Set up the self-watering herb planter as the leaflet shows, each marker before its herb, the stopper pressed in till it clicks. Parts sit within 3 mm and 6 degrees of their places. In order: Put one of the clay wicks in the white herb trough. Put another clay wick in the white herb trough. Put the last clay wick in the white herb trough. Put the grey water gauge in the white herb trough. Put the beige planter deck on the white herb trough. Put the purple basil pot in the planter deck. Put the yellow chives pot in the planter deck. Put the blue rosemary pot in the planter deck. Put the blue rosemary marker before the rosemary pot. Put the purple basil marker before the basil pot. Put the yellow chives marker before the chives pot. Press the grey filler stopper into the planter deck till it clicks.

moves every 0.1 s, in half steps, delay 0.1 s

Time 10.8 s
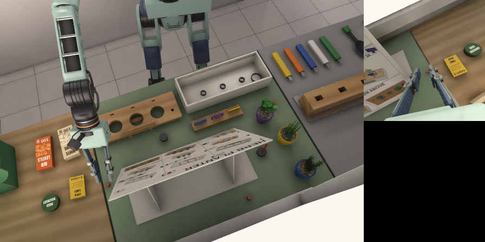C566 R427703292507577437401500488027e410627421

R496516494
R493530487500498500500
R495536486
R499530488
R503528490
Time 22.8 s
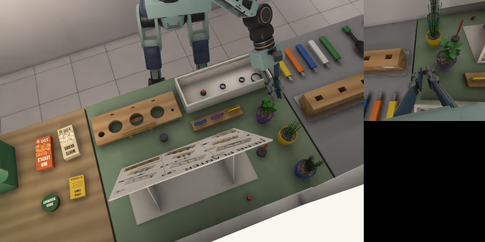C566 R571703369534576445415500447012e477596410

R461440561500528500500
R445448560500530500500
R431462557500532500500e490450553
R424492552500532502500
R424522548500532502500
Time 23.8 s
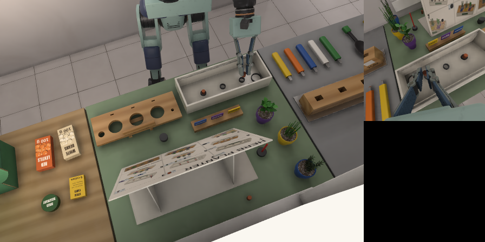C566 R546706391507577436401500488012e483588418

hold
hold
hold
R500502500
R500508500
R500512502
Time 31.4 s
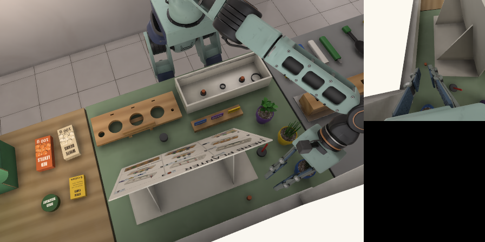C566 R552693283454583469443500582026e522625367

R474564483
R485548489
R493524496
hold
hold
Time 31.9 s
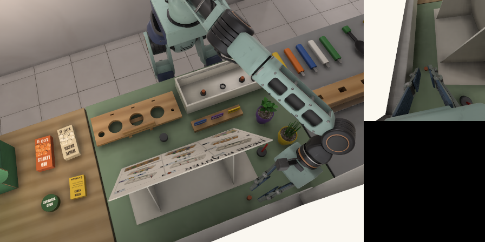C566 R548703281454583469444500583026e520630365

hold
R491514497
R481530494498502499500
R480536491
R488532492
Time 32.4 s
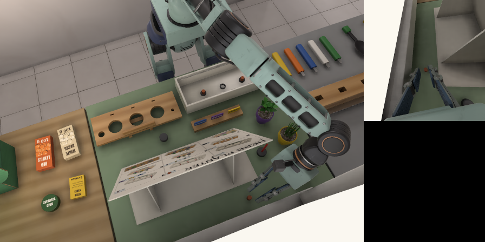C566 R545708280454583469444501583026e519631364

R491528495
R493526496
R495516496
R498506499
hold
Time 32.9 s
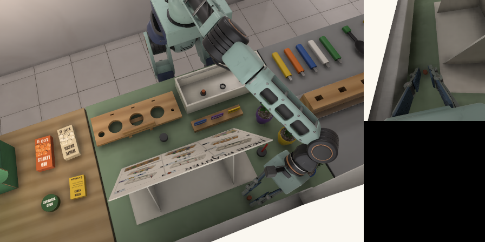C566 R544714279454583469444501583026e518634363

hold
R500500500500500500480
hold
hold
hold
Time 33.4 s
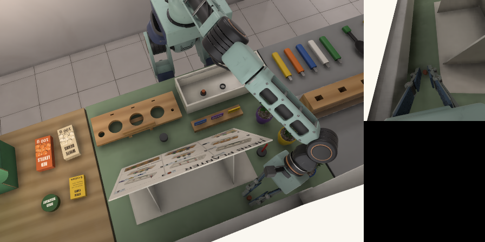C566 R544714279454583469445501583013e518634363

hold
hold
hold
hold
R502478501
R506456500500498500500
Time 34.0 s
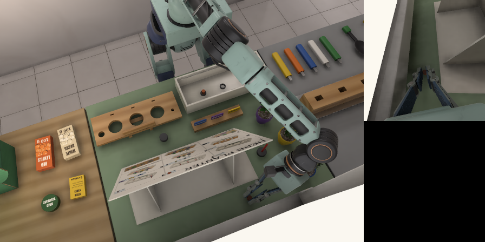C566 R544712279454583469444501583012e518633363

R525438506500488500500
R547434512502478501500
R562426517501470503500
R566424522502466501500
R566422531500464500500
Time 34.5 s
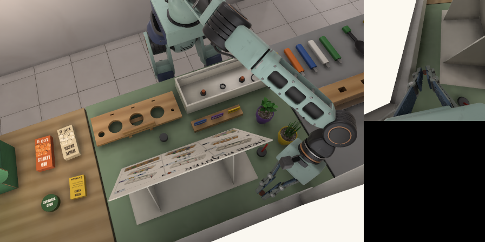C566 R557693283461583459428500569012e518620368

R560426541500466500500
R547438560503468499500e466432526
R532450579503470499500e452426530
R504472594500474500500e442422535
R481494599502478501500
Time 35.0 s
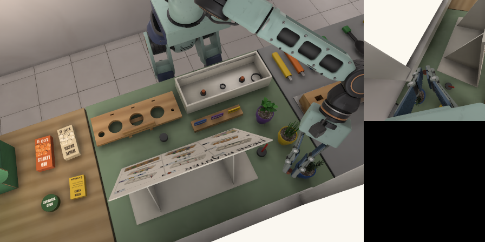C566 R567678298474582449411501546012e508600376

R462510601504482499500
R452514598504486499500
R448506592504488501500
R450496580504492501500e452450555
R458490562e461462546
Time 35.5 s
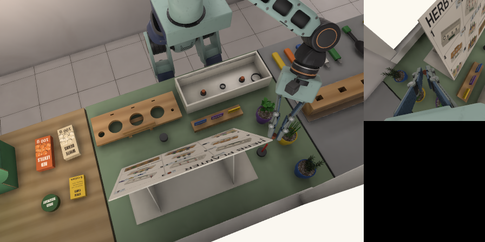C566 R555679326482582446405500531012e493582390

R470486545502500501500e475472538
R487490521502500501500
hold
hold
R500500500
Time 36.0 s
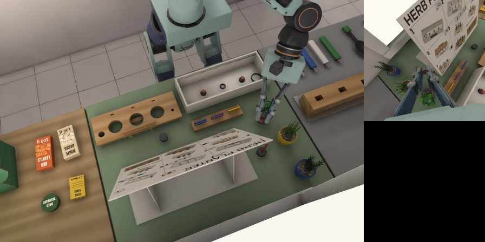C566 R551677332483583447405500530012e490579395

B499500500
B494496500
B486489500
B476482500
B468476500
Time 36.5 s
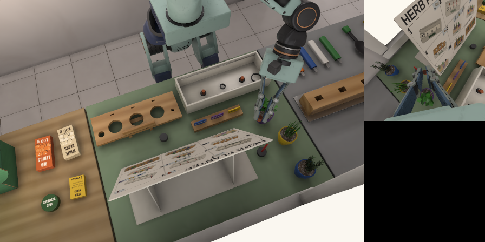C566 R547677335482583447405499530012e484579399

B462471500
B458468501
B455467501
B456468500
B461471500
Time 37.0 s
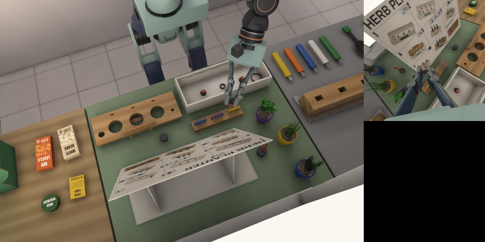C566 R524677350483583447405500530012e460578415

B467475500
B475482500
B484489500
B494495501
R503502499
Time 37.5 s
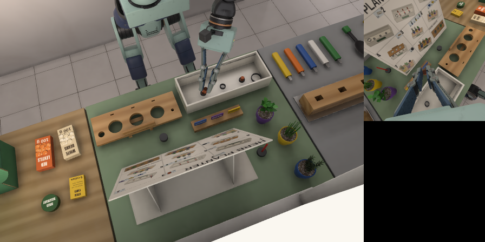C566 R509677359483583446405500530012e447578423

hold
hold
hold
hold
R512512519500492500500
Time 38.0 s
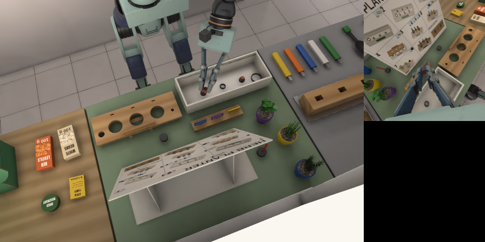C566 R510677359483583447405500530012e448579422

R525524538500482500500
R536530550500472500500
R537532553503466499500
R535534552503462499500
R534536550501462498500e494502498
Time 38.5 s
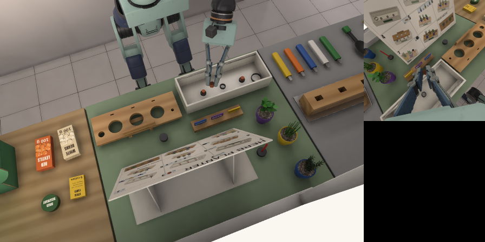C566 R517684370495583444400500508012e449577424

R532542547501460498500
R531548545502460501500
R529558539502462501500
R524562534501468498500
R515562524501476498500
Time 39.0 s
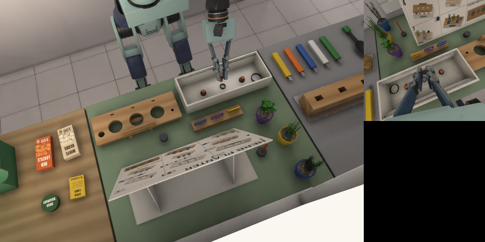C566 R525699383516583446405499470012e450581419

R508550513503486499500e505534460
R503528503
R500510500500498500500
R500500500
hold
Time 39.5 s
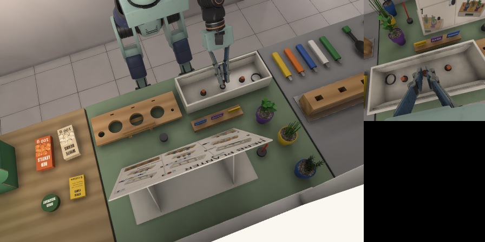C566 R526706385520583448407500464012e451586413

hold
hold
R501498498
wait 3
R500502500
R500506500
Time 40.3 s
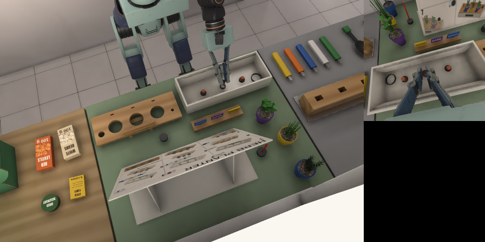C566 R527706384520583448407500464012e451586413

R500510500
R500512500
R500512500
R500512500
R500510500
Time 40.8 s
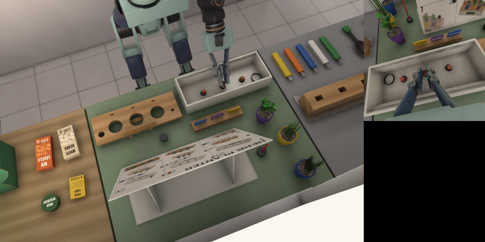C566 R527709384520583448407500464012e452588411

R500510500
R500510500
R500510500
R500508500
hold
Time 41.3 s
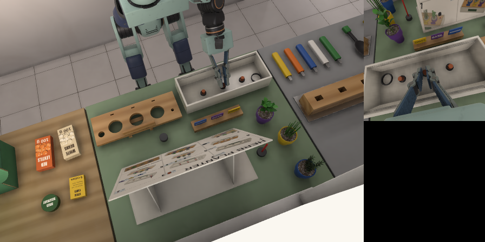C566 R527711384520583448407500464012e453590409

R500500500
hold
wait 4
R502500501500500500519
hold
hold
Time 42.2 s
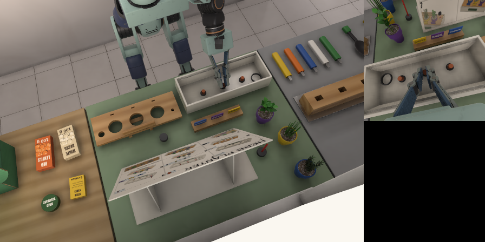C566 R527711385520583448407500464018e453590409

hold
hold
hold
R500498500
R499482504
R497464508
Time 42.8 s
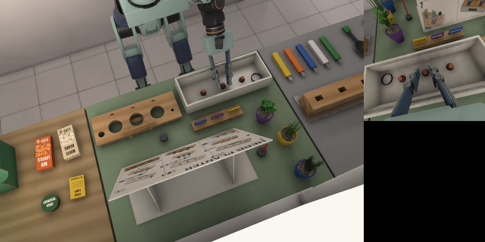C566 R527709385520583448407500464031e452588410

R500446500
R508436484498500499500
R518432460494502498500e483470537
R529432440494502498500e487486519
R536440426494500498500
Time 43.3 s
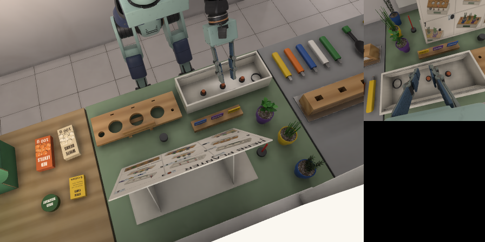C566 R531691376521581445406500465031e448580420

R542444419492500497500
R545452418491500497500
R549460419491500497500
R550468416491500497500e519530462
R551476412491500497500e521538457
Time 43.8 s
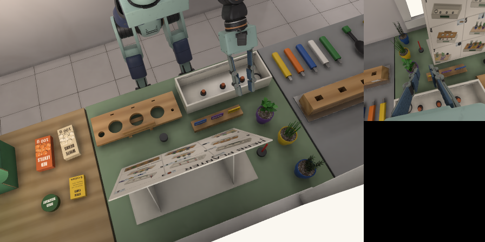C566 R544680353523576439406500465031e452584415

R544494407491500497500
R541508406491500497500
R530526413491500495500
R516540421493498496500
R508544439494498498500
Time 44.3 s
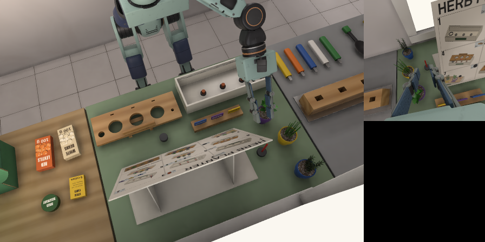C566 R552685330524572435406500465031e459597403

R505536461
R501520484
R498508495
R500500500
hold
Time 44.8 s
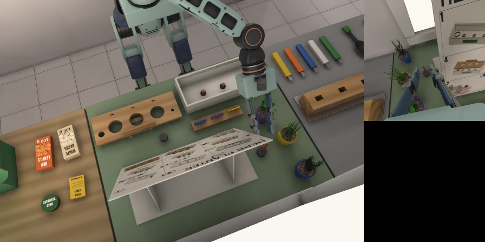C566 R553689326525571434407500464031e461601400

hold
hold
R499500502
hold
R499500502
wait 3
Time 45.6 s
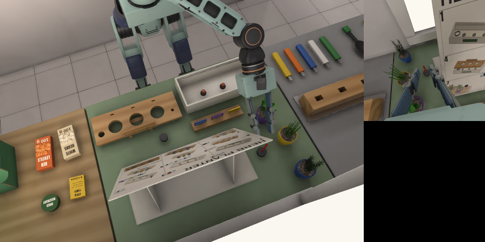C566 R553689327525571434407500464031e461601400

R508512490
R515524480498500499500
R516530478
R511528480
R506526483e505528485
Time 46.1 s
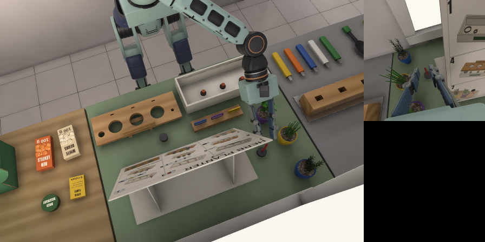C566 R556695322525571434407500464031e464607398

R506526483
R505524485
R506520487
R503512492
hold
